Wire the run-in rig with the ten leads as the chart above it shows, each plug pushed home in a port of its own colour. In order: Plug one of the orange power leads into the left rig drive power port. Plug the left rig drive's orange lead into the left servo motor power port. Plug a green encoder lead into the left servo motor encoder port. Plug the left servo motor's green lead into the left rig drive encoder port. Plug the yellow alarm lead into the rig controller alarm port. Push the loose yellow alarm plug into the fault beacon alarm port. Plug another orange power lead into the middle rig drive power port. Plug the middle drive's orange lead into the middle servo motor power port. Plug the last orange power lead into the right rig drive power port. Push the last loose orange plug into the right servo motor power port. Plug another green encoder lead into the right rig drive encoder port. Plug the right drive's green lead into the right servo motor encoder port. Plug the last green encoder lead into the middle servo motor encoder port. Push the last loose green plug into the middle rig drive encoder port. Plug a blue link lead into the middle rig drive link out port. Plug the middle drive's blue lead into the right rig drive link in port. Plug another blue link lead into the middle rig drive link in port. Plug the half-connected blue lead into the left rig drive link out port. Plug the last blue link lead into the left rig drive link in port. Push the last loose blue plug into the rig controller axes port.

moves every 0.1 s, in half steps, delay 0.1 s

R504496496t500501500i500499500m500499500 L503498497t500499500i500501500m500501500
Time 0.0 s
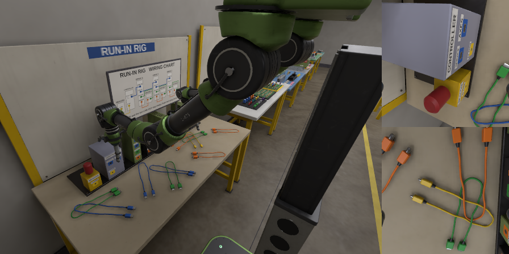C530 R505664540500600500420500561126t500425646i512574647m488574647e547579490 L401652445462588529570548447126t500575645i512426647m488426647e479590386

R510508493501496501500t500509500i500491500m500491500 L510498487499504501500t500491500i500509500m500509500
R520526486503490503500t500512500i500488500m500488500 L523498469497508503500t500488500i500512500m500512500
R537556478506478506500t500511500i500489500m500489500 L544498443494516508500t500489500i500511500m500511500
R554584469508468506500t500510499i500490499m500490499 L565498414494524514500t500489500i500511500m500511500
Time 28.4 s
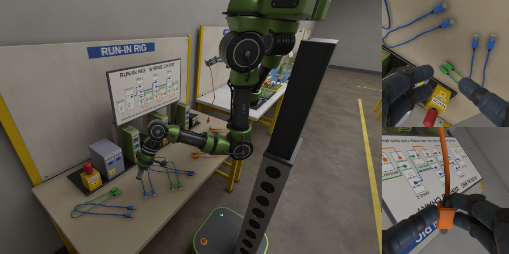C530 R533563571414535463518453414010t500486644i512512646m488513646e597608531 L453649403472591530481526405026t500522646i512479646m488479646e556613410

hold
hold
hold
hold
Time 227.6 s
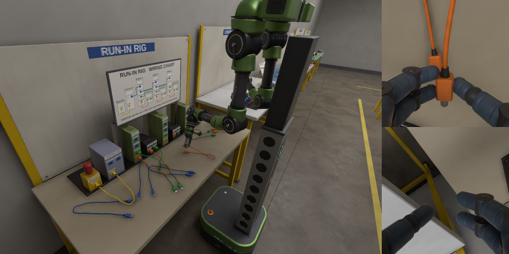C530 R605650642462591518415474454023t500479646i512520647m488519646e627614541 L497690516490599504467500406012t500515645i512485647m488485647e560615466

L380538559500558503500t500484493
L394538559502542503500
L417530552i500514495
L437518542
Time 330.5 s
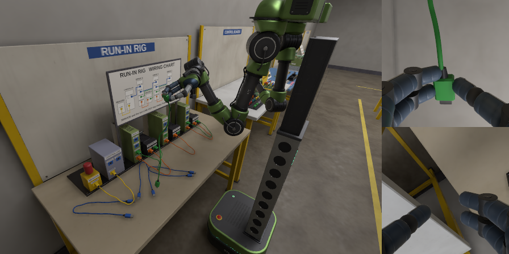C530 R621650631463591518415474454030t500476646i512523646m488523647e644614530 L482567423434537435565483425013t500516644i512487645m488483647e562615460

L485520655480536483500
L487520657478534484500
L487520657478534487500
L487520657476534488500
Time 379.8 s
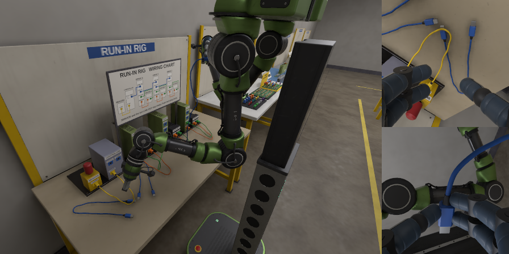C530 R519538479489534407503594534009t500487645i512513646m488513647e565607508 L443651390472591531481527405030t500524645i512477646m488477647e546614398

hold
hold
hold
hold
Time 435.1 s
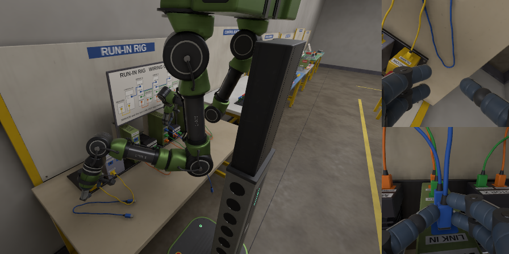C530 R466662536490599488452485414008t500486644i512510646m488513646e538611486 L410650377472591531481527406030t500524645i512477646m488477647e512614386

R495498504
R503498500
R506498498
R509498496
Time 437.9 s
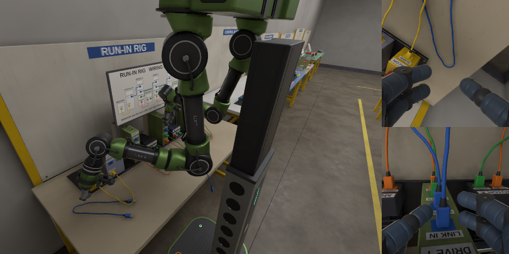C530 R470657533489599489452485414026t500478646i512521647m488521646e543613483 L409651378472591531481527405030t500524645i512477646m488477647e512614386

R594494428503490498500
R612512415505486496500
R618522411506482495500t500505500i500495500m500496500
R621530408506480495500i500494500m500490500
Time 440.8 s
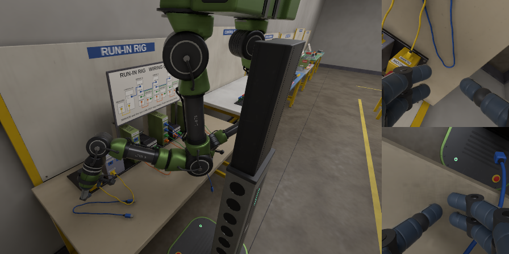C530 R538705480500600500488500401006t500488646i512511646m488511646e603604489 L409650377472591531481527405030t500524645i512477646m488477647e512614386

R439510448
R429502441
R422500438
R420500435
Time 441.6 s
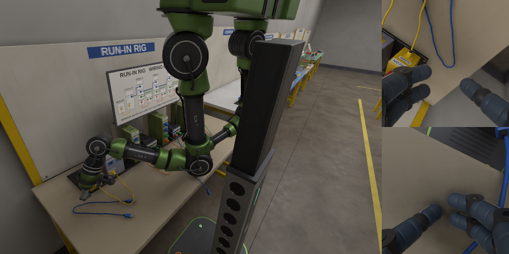C530 R516707463500600500488500401006t500488646i512511646m488511646e579613483 L409651377472591531481527405030t500524645i512477646m488477647e512614386

R414500444
R416496447t500499500
R428484453m500501501
R443466463
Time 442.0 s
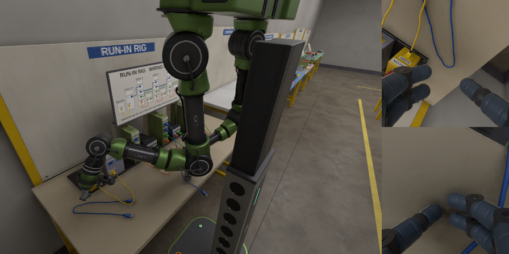C530 R503707455500600500488500401006t500488646i512511646m488510646e567615476 L409651377472591531481527405030t500524645i512477646m488477647e512614386

R465452476
R482448489
R495460496m500501500
hold
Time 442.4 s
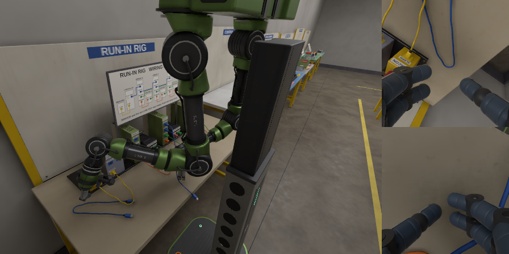C530 R497700451500600500489500401007t500487646i512511646m488511647e565615475 L409651377472591531481527405030t500524645i512477646m488477647e512614386

hold
hold
Rm500499500
hold
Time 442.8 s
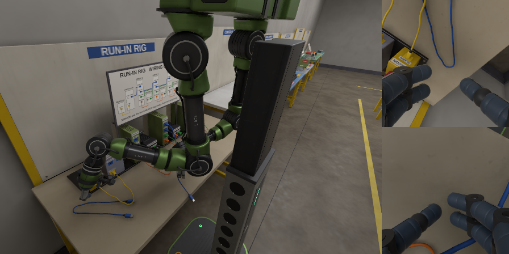C530 R497698451500600500488500401007t500487646i512511646m488512647e565615475 L409651377472591531481527405030t500524645i512477646m488477647e512614386

hold
hold
R510504483500490500500
R520508466500480500500m500500499
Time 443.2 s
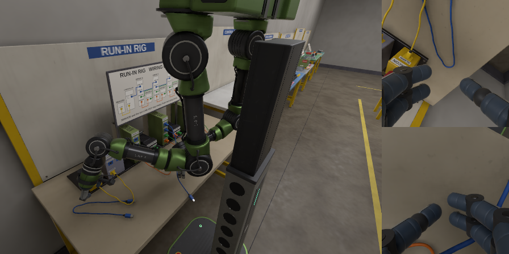C530 R497698451500600500489500401006t500487646i512511646m488511647e565615475 L409651377472591531481527405030t500524645i512477646m488477647e512614386

R531514447500466500500
R538518437500460500500m500501500
R536522444500464500500
R525528457498474501500
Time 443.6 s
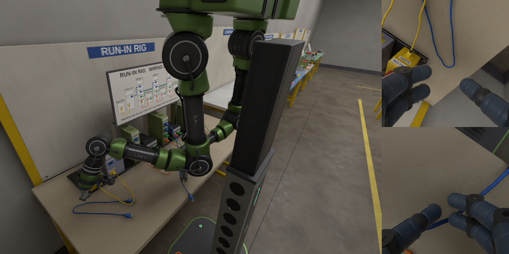C530 R501701443500600501505500400006t500487646i512511646m488511646e565615476 L409651377472591531481527405030t500524645i512477646m488477647e512614386

R509530471
R492532479
R472524479
R455518473
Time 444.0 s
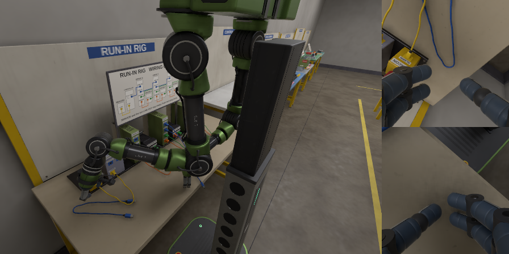C530 R502705438500600500514500401007t500487646i512511646m488511647e562615473 L409651377472591531481527405030t500524645i512477646m488477647e512614386

R442508468500500500500
R434504464
R430500462
R427500465t500501500
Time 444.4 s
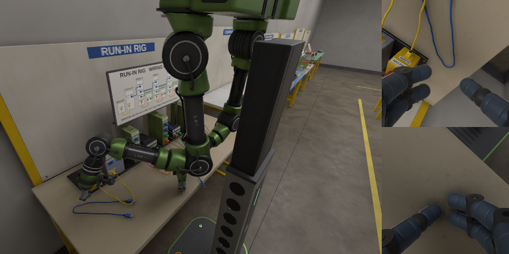C530 R493707434500600500514500401006t500488645i512511646m488511647e554615466 L409651377472591531481527405030t500524645i512477646m488477647e512614386

R424500471
R422500478
R419500485
R419500488t500499500
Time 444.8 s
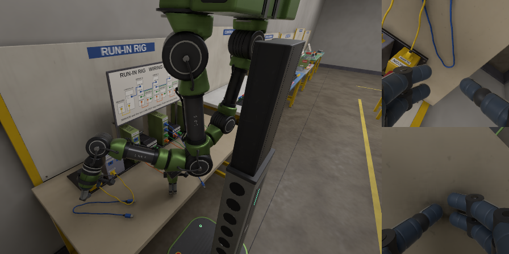C530 R481707429500600500514500401005t500489645i512511646m488511647e543612458 L409651377472591531481527405030t500524645i512477646m488477647e512614386

R419500488
R422496488
R441476491t500498501
R462456496
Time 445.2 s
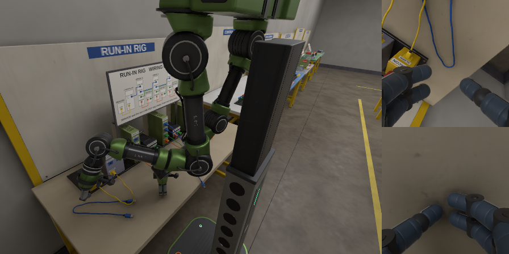C530 R468707427500600500514500401005t500488645i512511646m488511646e531608452 L409651377472591531481527405030t500524645i512477646m488477647e512614386

R483442497t500499500
R496442501
R501458502t500501500
hold
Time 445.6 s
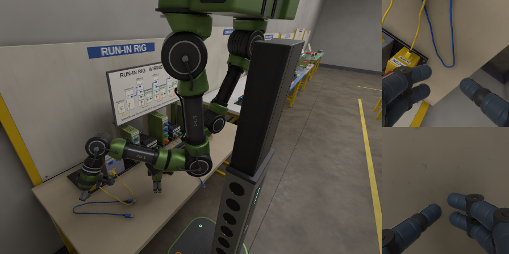C530 R464699426500600500514500401007t500487645i512511646m488511647e533609453 L409651377472591531481527405030t500524645i512477646m488477647e512614386

R503490500
hold
hold
hold
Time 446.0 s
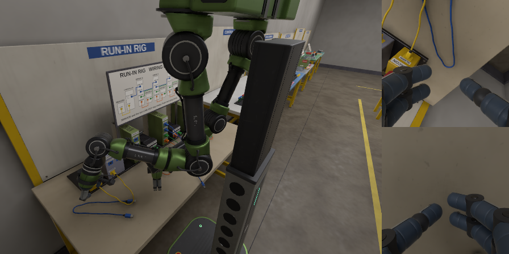C530 R464697426500600500514500401006t500488646i512511646m488511647e533609454 L409651377472591531481527405030t500524645i512477646m488477647e512614386

hold
hold
R503500500
hold
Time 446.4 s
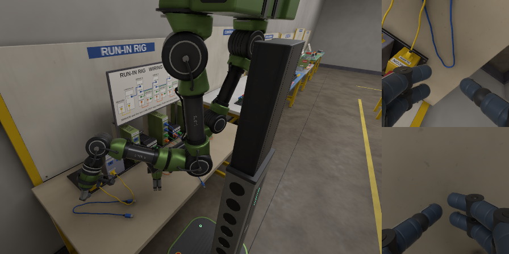C530 R465697427500600500514500401006t500488646i512511646m488511647e533609454 L409651377472591531481527405030t500524645i512477646m488477647e512614386

hold
hold
hold
R511494519501504502500 L512512513500492497500t500499500i500501500m500502500
R523488538502508503500 L523528528501482492500t500493499i500505499m500506499
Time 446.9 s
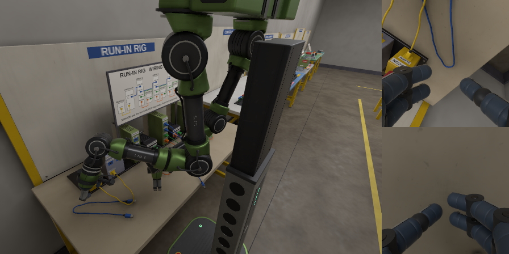C530 R464697426500600500514500401006t500488646i512511646m488511647e534609454 L409651377472591531481527405030t500524645i512477646m488477647e512614386

R537480567502516506500 L540552550504468485500t500498500i500501500m500502500
R549474590503522508500 L554572570505458479500t500492497i500506498m500506498
R559468613504528509500 L564588584506448478500t500501501i500500501m500499501
R566464627506532508500 L570598592507442475500t500502501m500499501
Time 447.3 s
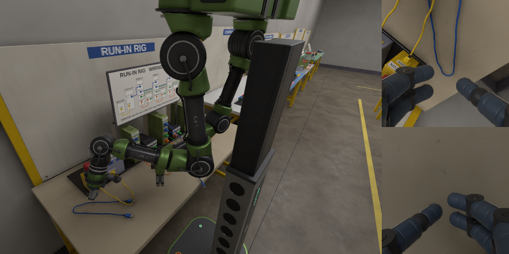C530 R469694437497600501506502400006t500488646i512511646m488511647e544613463 L415659385474592529500529404019t500518644i512481645m488482646e515614383

R570462635506534508500 L573604595507438475500i500498501
R569460638507536510500 L574606597508436474500m500499500
R568458636506536511500 L578606596508436474500
R566454637506536511500 L584600597508434477500
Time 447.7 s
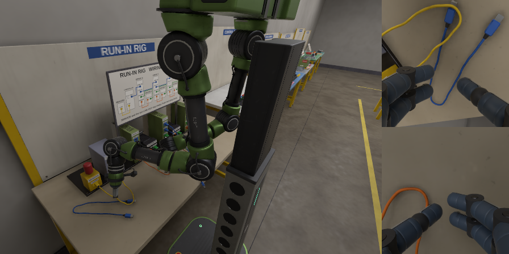C530 R480688457493600505487504401006t500488646i512511646m488511647e560615472 L425675400477594524534531411024t500521645i512480647m488480647e515614379

R564452637506534511500 L598586592507434475500
R564450637506534511500 L614570587505434476500
R561448637506534511500 L631546577505434476500
R561448637504534512500 L644528568502434476500
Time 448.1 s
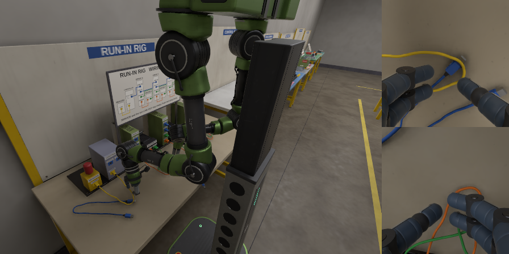C530 R489681479488599508469504405006t500488646i512511646m488511647e575614476 L440689414481596519566527430024t500521645i512480646m488480647e513613374

R559448638505534514500 L653512559501432477500
R561448637503534515500 L656506557499432476500
R558446636502534516500 L658504555498432477500
R558446636501534514500 L656502557495432476500
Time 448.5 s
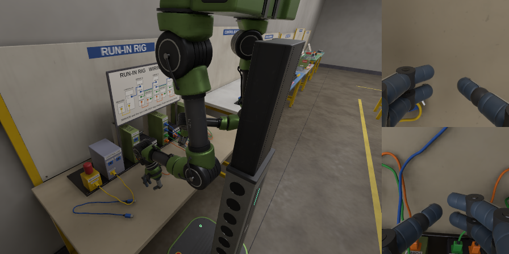C530 R498673500483598512452502412006t500488646i512511646m488511647e586612470 L464692424486598512589518459024t500521645i512480646m488480647e515612365

R559448638499534516500 L656502557492430479500
R558448639499534516500 L657502558489430478500
R558448639497534517500 L657502558487430479500
R560448639497534517500 L657500558487430479500
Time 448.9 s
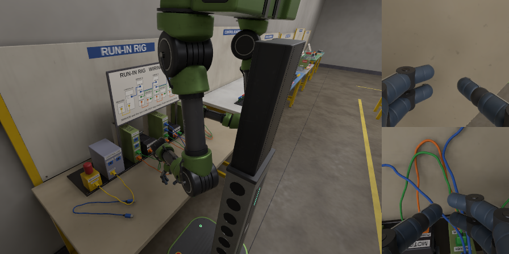C530 R507665522477596513437496423006t500488646i512511646m488511647e584612460 L487692432492600502599508493024t500521645i512480646m488480647e508611357

R565448636496534518500 L657494558487430482500
R574450631496532518500 L658488555487430485500
R592454618496532518500 L651490550486438488500
R611460600496532518500 L638498542490448490500
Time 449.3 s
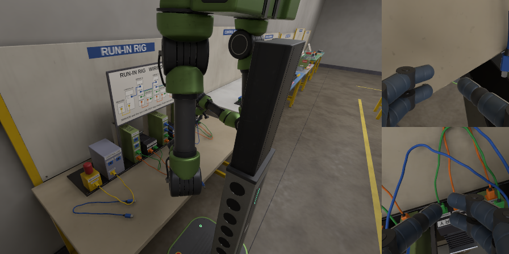C530 R517657542470594515425486435006t500488646i512511646m488511647e574613457 L511692441500600492596502529024t500521645i512480646m488480647e496612358

R621468580495530516500 L604516533494466492500
R621474560495528514500 L564530520498480494500
R604480543496522511500 L533530511
R580484531496518508500
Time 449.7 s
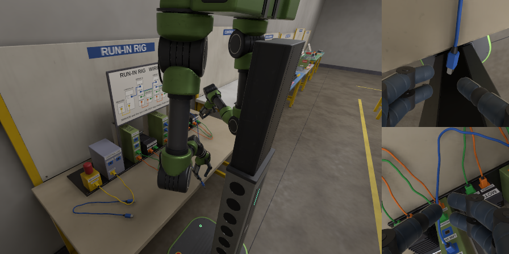C530 R535652555464592517417477448006t500488646i512511646m488511647e567614456 L527695445505599488589501546024t500521645i512480646m488480647e492613363

R550490518
R526494508500506503500
hold
hold
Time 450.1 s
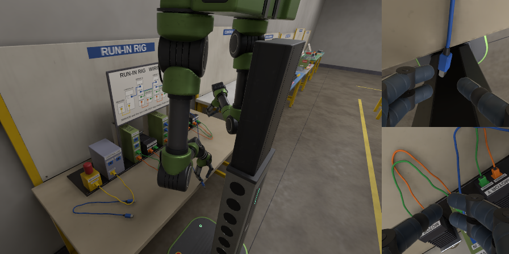C530 R543650558462591518415474454006t500488646i512511646m488511647e565614457 L528696445506599489588500547024t500521645i512480646m488480647e492613364

hold
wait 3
R498500497
hold
hold
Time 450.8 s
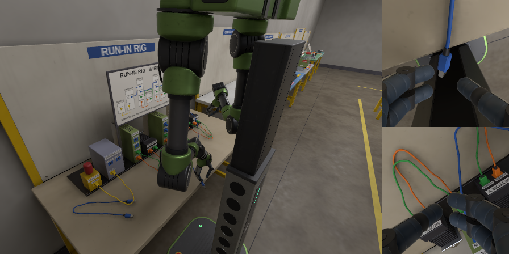C530 R543650558462591518415474454006t500488646i512511646m488511647e565614457 L528696446506599489588500547024t500521645i512480646m488480647e492613364

hold
hold
L503504500497500512500t500503500i500497500m500497500
L507508502492500523500
L512512506488498538500m500498500
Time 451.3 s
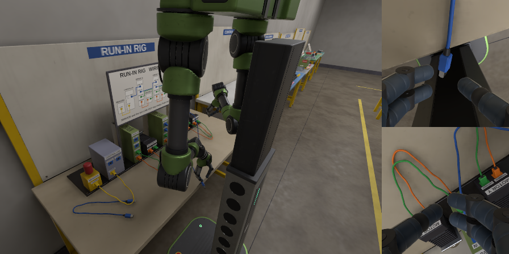C530 R543650558462591518415474454006t500488646i512511646m488511647e565614457 L528697446502599487588505547028t500523645i512478646m488478647e492613365

L515516507487498547500
L516518508485498553500
L516518508483498555500
L517518510484496556500
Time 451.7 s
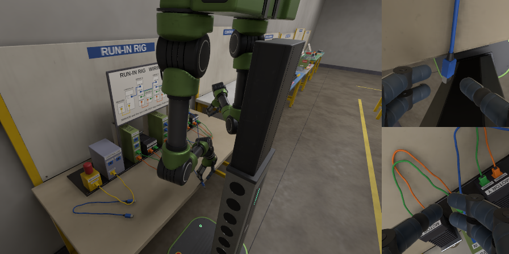C530 R543650558462591518415474454006t500488646i512511646m488511647e565614457 L529700447476595479583531547030t500524645i512477647m488477647e492615376

L517518510484496556500
L519518509487498557500
L516518508486498555500
L515518507486500552500
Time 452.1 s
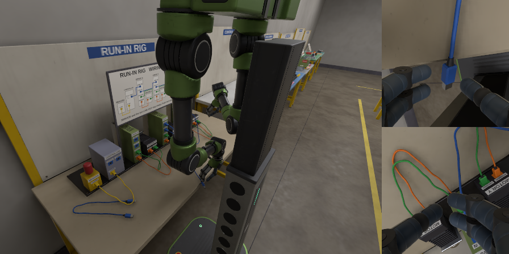C530 R543650558462591518415474454006t500488646i512511646m488511647e565614457 L531703448449581471568558544030t500524645i512477647m488477647e501615391

L511518504488498548500
L502522499492500533500
L491524494
L482526489
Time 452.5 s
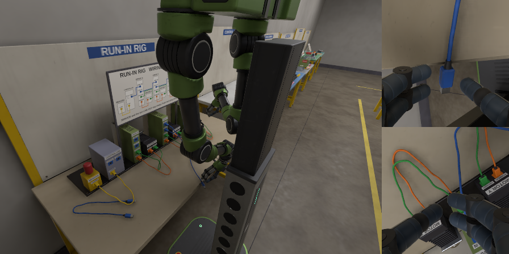C530 R543651558462591518415474454006t500488646i512511646m488511647e565614457 L532706448433567467554574541030t500524645i512477647m488477647e511613402

L478524487501500502500t500496500i500504500m500504500
L482518489t500495500i500505500m500505500
L488512491i500505500m500505500
L496506498500500500500t500495500i500505500m500505500
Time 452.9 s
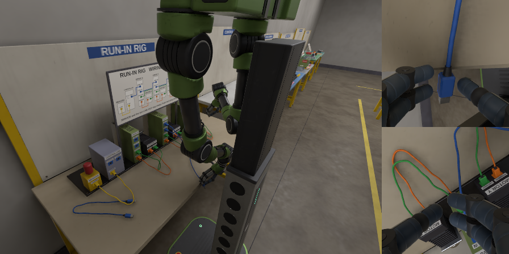C530 R543650558462591518415474454006t500488646i512511646m488511647e565614457 L529709447433566467553574541022t500520645i512481647m488481647e511613402

L499502498t500495500i500505500m500505500
Lt500495500i500505500m500505500
Lt500495500i500505500m500505500
Lt500499500i500501500m500501500
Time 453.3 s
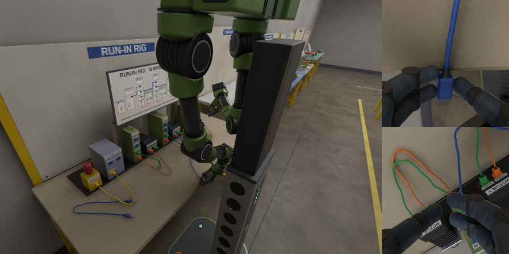C530 R543651558462591518415474454006t500488646i512511646m488511647e565614457 L529709447433566467553574541013t500516646i512485647m488485647e511613402

Lt500496498i500503498m500503498
Lt500494497i500505497m500506497
Li500505498
L499500498t500494498
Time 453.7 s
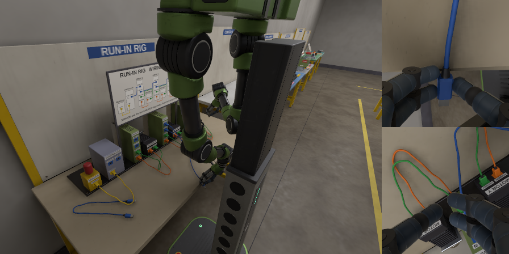C530 R543651558462591518415474454006t500488646i512511646m488511647e565614457 L529709447433566467553574541012t500515645i512486646m488486647e511613402

hold
Li500505498
hold
hold
L494486505t500490496i500508497m500509497
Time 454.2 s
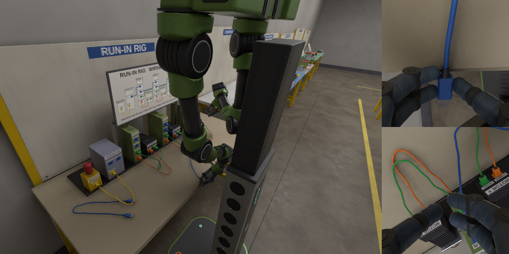C530 R543651558462591518415474454006t500488646i512511646m488511647e565614457 L528709447433566467553574541012t500515645i512486646m488486647e511613402

L487470512503502500500t500485493i500513495m500513495
L479456518507502500500t500484493m500514495
L473450520511506502500m500513495
L470450517513510501500
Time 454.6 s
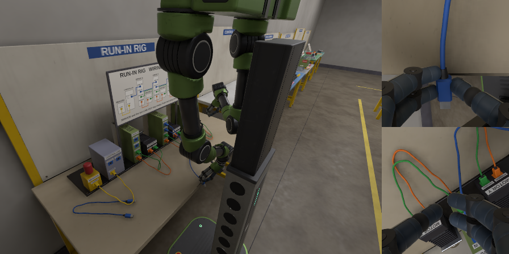C530 R543651558462591518415474454006t500488646i512511646m488511647e565614457 L527705449433567469554573542009t500513644i512487646m488487646e507614398

L468448514512516499500
L462444513506534491500
L456438510499552486500
L447432509498574484500
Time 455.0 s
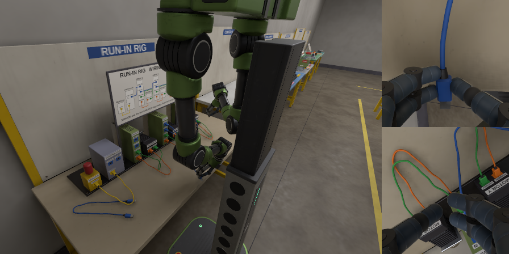C530 R543651558462591518415474454006t500488646i512511646m488511647e565614457 L521697452432570480560570539009t500513644i512487646m488487646e500615390

L439430508499586488500
L432432508501596494500
L424436511501598502500
L416446514500600510500
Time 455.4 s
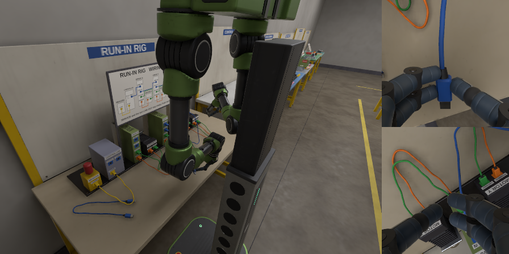C530 R543650558462591518415474454006t500488646i512511646m488511647e565614457 L512687454434575510575565507009t500513644i512487646m488487646e490615374

L409456518499598518500
L403468520492596526500
L398476520485594531500
L395482523475592533500
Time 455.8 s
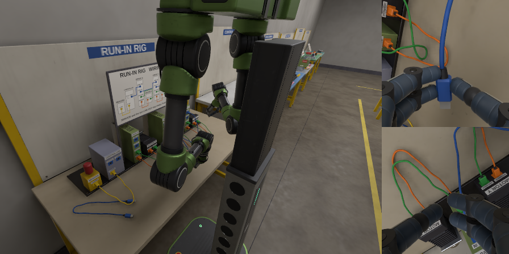C530 R543650558462591518415474454006t500488646i512511646m488511647e565614457 L498680458442570542563571468009t500513644i512487646m488487646e488612361

L396484524466588535500
L396486524453582534500
L400486526445578530500
L403486527436574525500
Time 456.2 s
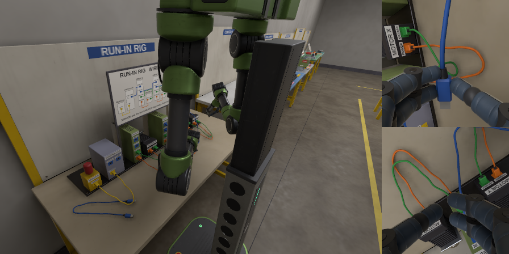C530 R543650558462591518415474454006t500488646i512511646m488511647e565614457 L482677462453570554527570433009t500513644i512487646m488487646e495612360

L405486526433572520500
L409486525429570515500
L412486525429570512500
L412484525430572507500
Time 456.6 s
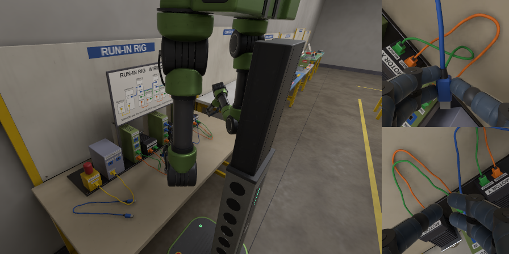C530 R543650558462591518415474454006t500488646i512511646m488511647e565614457 L467675466465583544489543410009t500513644i512487646m488487646e498615374

L412484525432574503500
L410484526434576499500
L407486529438572493500
L398492537444552491500
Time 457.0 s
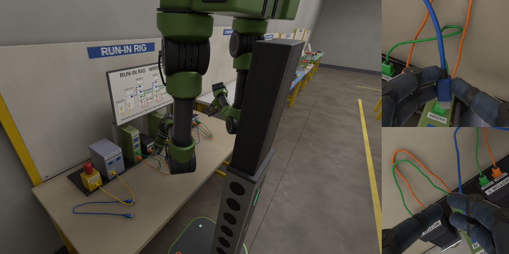C530 R543650558462591518415474454006t500488646i512511646m488511647e565614457 L454674470478595523452510413009t500513644i512487646m488487646e495615391

L391498548450530492500
L404502548464512494500
L423502544478504497500
L453500527
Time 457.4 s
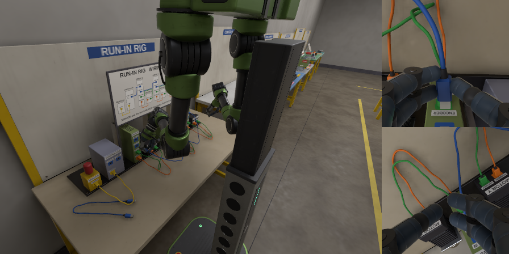C530 R542651558462591518415474454006t500488646i512511646m488511647e565614457 L438674477485599501437492423009t500513644i512487646m488487646e486611410

hold
hold
hold
hold
